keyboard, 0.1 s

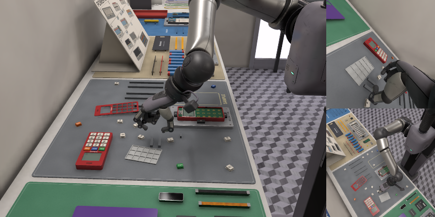R -24 430 629, -1 100 1, -98 -1 21, 21, tips 14 16 91, 14 63 92, 5 37 62, -8 34 55. Base. Camera 473, 0 50 87, 100 1 0

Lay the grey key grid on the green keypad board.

> a5 f6 s7
